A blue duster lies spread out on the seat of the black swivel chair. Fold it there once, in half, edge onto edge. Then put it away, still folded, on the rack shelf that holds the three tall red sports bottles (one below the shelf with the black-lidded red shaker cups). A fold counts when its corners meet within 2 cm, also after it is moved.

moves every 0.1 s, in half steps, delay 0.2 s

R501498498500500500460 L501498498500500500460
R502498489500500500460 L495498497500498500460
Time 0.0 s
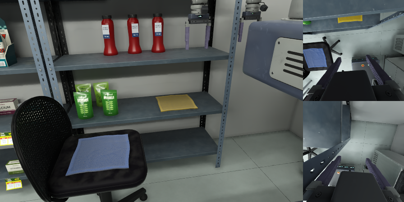C524 R630540531500600500599500514080e634477506 L551540484500600500599500514080e554477460

R503498476500500500460 L485498493500494500460
R505498449 L464498490502488501500
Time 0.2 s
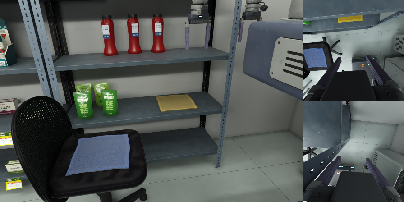C524 R630540531500600500599500514080e634477506 L551540484500600500599500514080e554477460

R505498421500500500465 L446498486502484501500
R499498401500496500500 L432498485501480503465
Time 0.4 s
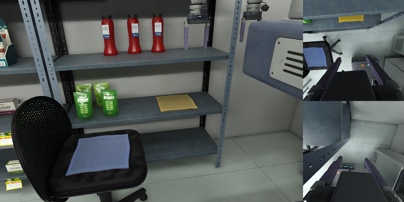C524 R631540529500600500599500514071e634477504 L550540484500600500599500515080e553477459

R486498396502490501500 L426498483501476503500
R462498404502482501500 L423498484502476504500
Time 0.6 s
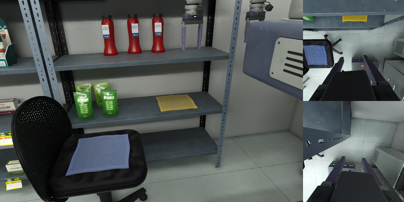C524 R631540519500600500599500514049e635477497 L542540482500600500597500523058e549477458

R438498418501478503500 L423498484502476504500
R417498433501474503500 L423498484502476504500
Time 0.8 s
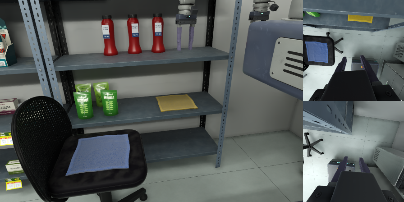C524 R629540508500600501598500518036e634477486 L534540481499600501595501531040e543477456

R407498446501472503500 L423498484502476501500
R402498457501474503500 L425498485502476501500
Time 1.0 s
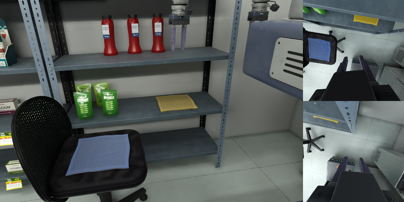C524 R622540500499600501596501527036e630477477 L526540479497600501592502539037e537477455

R396498463501474503500 L422498486502476504500
R396498467502474504500 L423498484502476504500
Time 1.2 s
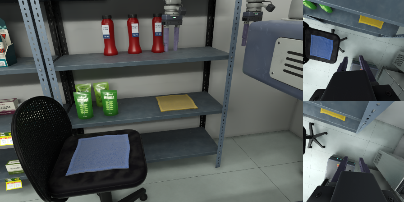C524 R612540495498600501593501537036e622477471 L519540478497600502588502547037e531477453

R395498469502472504500 L423498484501476503500
R394498471502472504500 L425498485501476503500
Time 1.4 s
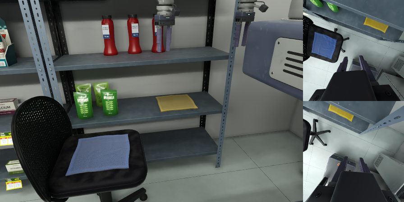C524 R601540492497600502589502545036e614477468 L510540476496600502584502555037e524477452

R394498473501474503500 L425498485501476503500
R395498476501474503500 L423498484502476504500
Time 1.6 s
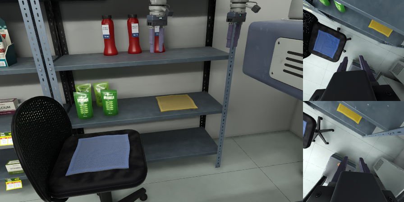C524 R590540488496600502584502554036e605477465 L502540475495600502579503562037e518477451

R395498476502474504500 L425498485502476504500
R395498476502474504500 L425496485502476504500
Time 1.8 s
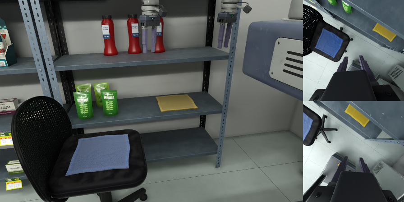C524 R579540486495600502579503562036e596477463 L494540473494600502573503569037e512477450

R395496476502474504500 L425496485501476503500
R394496478501474503500 L425496485501476503500
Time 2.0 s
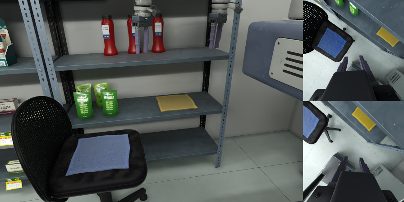C524 R570540484494600502574503567036e587477461 L488540472493600502568503573037e506477448

R394498478501472503500 L425496485501476503500
R394498478502472504500 L423496484502476504500
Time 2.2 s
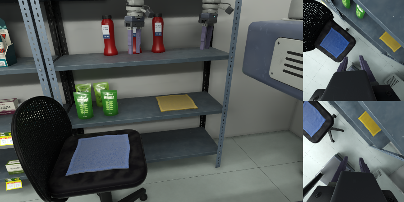C524 R556539481493600503566503575036e578477459 L478539470492600502560503580037e499477448

R397496477502474504500 L425496485503476502500
R394496478502474504500 L423496484503474502500
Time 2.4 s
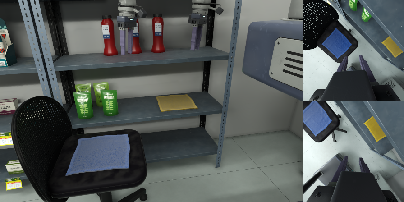C524 R545539479492600502558503582036e568477458 L470539468491600502552503585037e492477447

R393496480501474503500 L425496485501476503500
R396496479501474503500 L425496485501476503500
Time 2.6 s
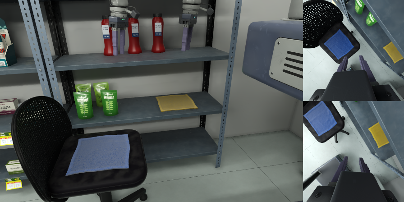C524 R534539476491600502549503587036e559477457 L462539467490599502544503590037e486477446

R396498479502474504500 L425496485501476503500
R394498478502472504500 L425496485502476504500
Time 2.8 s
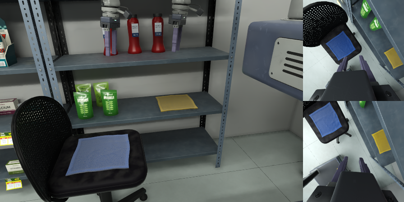C524 R523539474490599502541503591036e549477456 L454539465489599501536503593037e479477445

R394496478502472504500 L425496485502476504500
R398496480501474503500 L428496484501476503500
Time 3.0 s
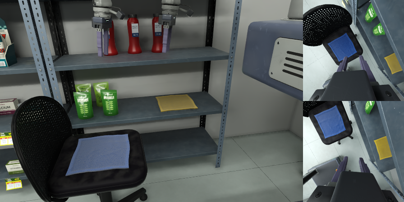C524 R511539472489599502532502595036e540477455 L446539464488599501528502596037e472477445

R394496478501474503500 L425496485501476503500
R395496481502474504500 L425496485502476504500
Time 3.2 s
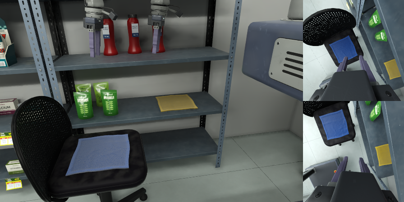C524 R500539470488599501522502598036e530477454 L438539462487599501519502598037e466477444

R398496480502474504500 L425496485502476504500
R399496481502474504500 L428494484501476503500
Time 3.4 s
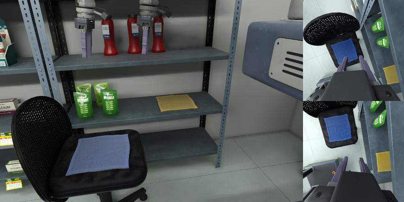C524 R492539468487599500515502599036e520477453 L432539461487599500513502599037e459477444

R399496481501474503500 L429496485501478503500
R419496484501480503500 L443496486502482501500
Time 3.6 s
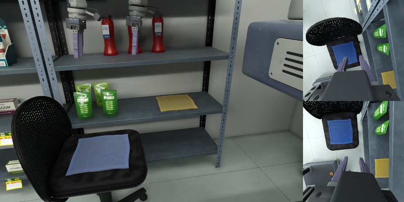C524 R478539466486599499503501600036e510477452 L422539459485599499502501600037e452477443

R444496487501486503500 L461496491502486501500
R474496493501492503500 L481494496
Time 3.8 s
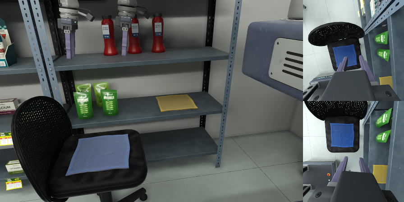C524 R467539464485599498494501600036e500477451 L414539457485599498494501600037e445477443

L494494499
R500496500
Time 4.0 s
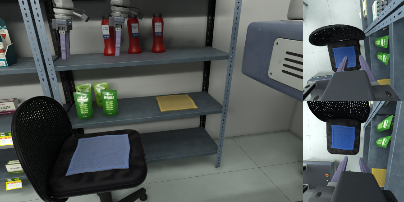C524 R463539463485599498490500599036e494477450 L411539457485599498490500599037e441477442

hold
hold
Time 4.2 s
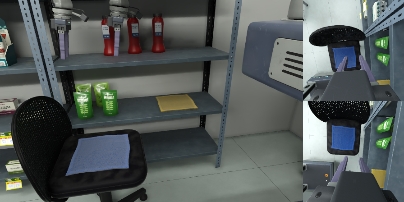C524 R462539463485599498489500599036e493477450 L410539457485599498489500599037e440477442

hold
L503496499
R501500498 L503500499
R501508498e498512499 L503506499e500512500
R501516498e498520499 L503516499e500520500
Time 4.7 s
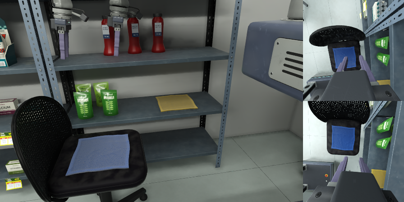C524 R462539463484599498489500599036e493477450 L410539457485599498490500599037e440477442

R503524499e498528499 L501522498e500528500
R503532499e498534499 L500530500e500534500
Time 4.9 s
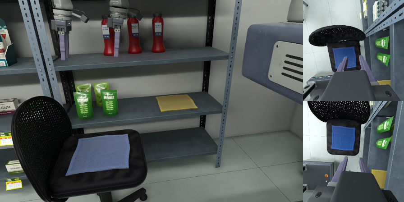C524 R462540463484599498489500599036e493478450 L410541457485599498490500599037e440478442

R502538501e497540501 L500538500e500540500
R500544500e496544500 L503544499e498544499
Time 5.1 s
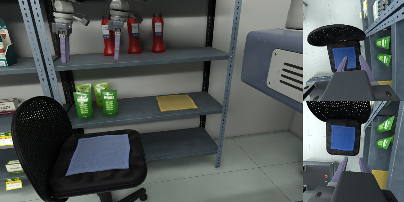C524 R462543463484599498489500599036e493480450 L410543457485599498490500599037e440480442

R501550498e496546500 L503550499e498546499
R503556499e494546499 L503556499e496546500
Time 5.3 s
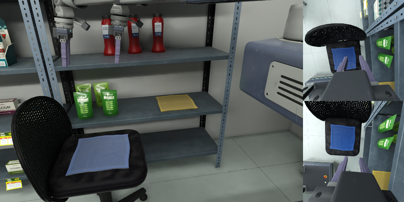C524 R462547463484599498489500599036e493485450 L410547457485599498490500599037e440485442

R503556499e496546500 L501556498e496546500
R503556499e496546500 L501556498e498546499
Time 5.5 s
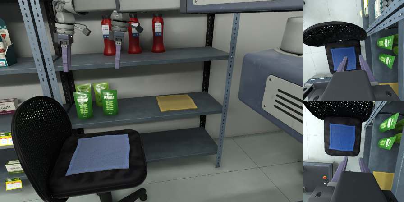C524 R462553463485599498489500599036e493490450 L410553457485599498490500599037e440490442

R501554498e498546499 L502552501e500546500
R500554500e497546501 L502552501e502546501
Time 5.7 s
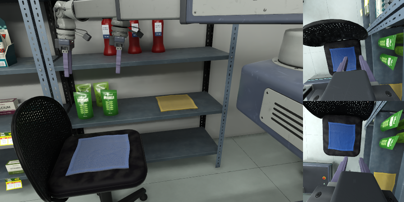C524 R462558463485599498489500599036e493495450 L410558457486599498490500599037e439495442

R500556500e496546500 L502554501e500546500
R503556499e498546499 L501554498e498546499
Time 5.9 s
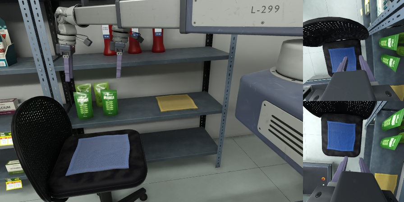C524 R462563463485599498489500599036e493500450 L410563457486599498490500599037e439500442

R503556499e498546499 L501556498e498546499
R503556499e498546499 L503554499e500546500
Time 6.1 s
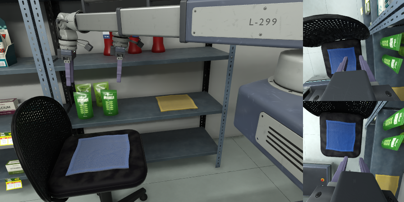C524 R462568463485599498489500599036e492505450 L410568457486599498490500599037e439505442

R500556500e497546501 L503554499e500546500
R500556500e497546501 L503556499e500546500
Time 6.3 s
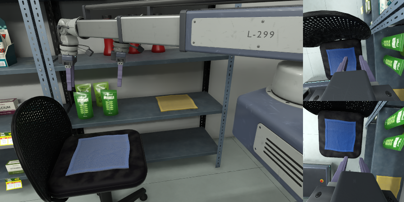C524 R462573463485599498489500599036e493510450 L410573457486599498490500599037e439510442

R501554498e498546499 L500554500e500546500
R503554499e498546499 L500554500e500546500
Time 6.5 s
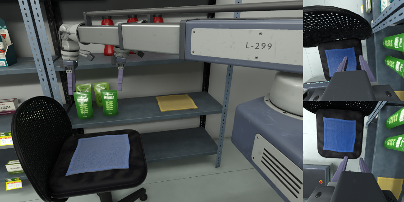C524 R462578463485599498489500599036e493515450 L410578457486599498490500599037e439515442

R503554499e498546499 L501552498e500546500
R502554501e497546501 L503554499e500546500
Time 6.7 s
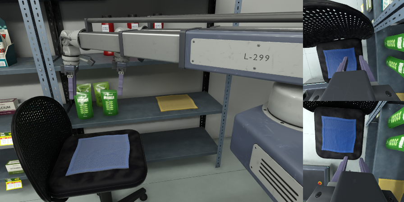C524 R462582463485599498489500599036e493520450 L410582457486599498490500599037e439520442

R502556501e497546501 L503554499e500546500
R500554500e497546501 L502552501e499546502
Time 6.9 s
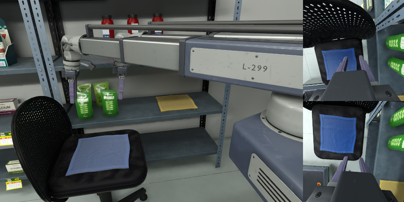C524 R462588463485599498489500599036e493525450 L410588457486599498490500599037e439525442

R501556498e497546498 L500556500e497546501
R501556498e498546499 L500554500e498546499
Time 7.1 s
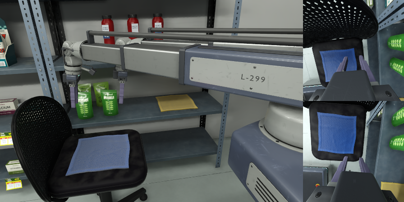C524 R462593463485599498489500599036e493530450 L410593457486599498490500599037e439530442

R503556499e498546499 L501556498e498546499
R502554501e498546499 L503552499e500546500
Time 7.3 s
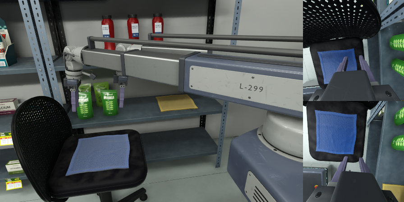C524 R462598463485599498489500599036e492535450 L410598457486599498490500599037e439535442

R502556501e497546501 L503554499e500546500
R500554500e498546499 L502554501e500546500
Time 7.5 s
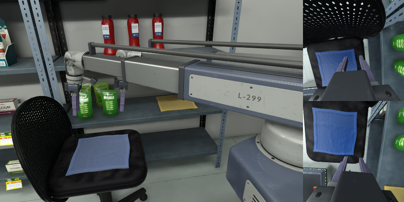C524 R462603463485599498489500599036e493540450 L410603457486599498490500599037e439540442

R501554498e498546499 L500552500e500546500
R501554498e498546499 L500552500e500546500
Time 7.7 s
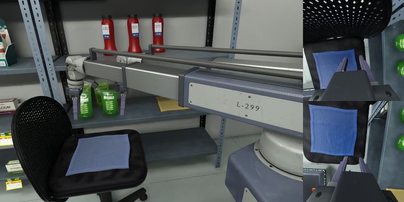C524 R462608463485599498489500599036e493545450 L410608457486599498490500599037e439545442

R503554499e498546499 L501554498e500546500
R502552501e498546499 L501550498e500546500
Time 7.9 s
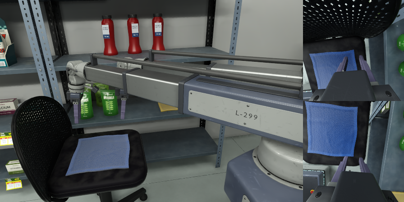C524 R462612463485599498489500599036e493550450 L410612457486599498490500599037e439550442

R500546500e500546500 L501544498e503546499
R500536500e502540501 L502536501e504540500
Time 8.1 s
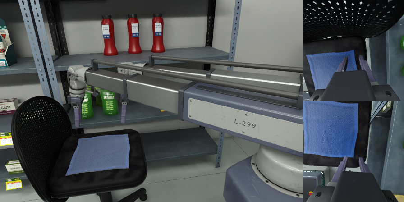C524 R462618463485599498489500599036e493555450 L410618457486599498490500599037e439555442

R503526499e501530498 L502524501e502530501
R503512499e500516500 L501512498e500516500
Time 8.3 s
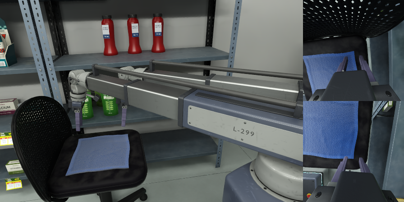C524 R462623463485599498489500599036e493560450 L410623457485599498490500599037e439560442

R501504498e498508499 L501502498e500508500
R500498500
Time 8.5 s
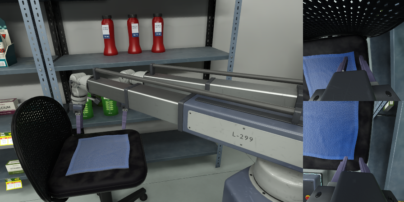C524 R462626463484599498489500599036e493563450 L410626457485599498490500599037e440563442

hold
hold
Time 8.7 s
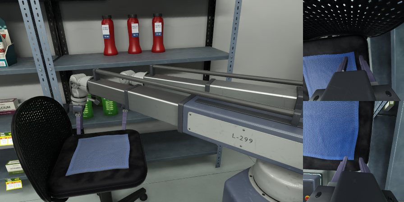C524 R462626463484599498489500599036e493564450 L410626457485599498490500599037e440564442

hold
R503502499 L500502500
R501516498e498520499 L500516500e500520500
R500534500e498536499 L501532498e500536500
